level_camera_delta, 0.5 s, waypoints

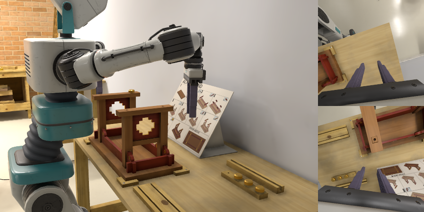R 123 287 1145, 0 100 0, -7 0 100, 46. L -312 335 1650, 0 100 0, -30 -1 95, 49. Base. Camera 494, 0 22 97, 100 -1 0

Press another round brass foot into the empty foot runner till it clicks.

R627583370500559501500 L500500500500500500500
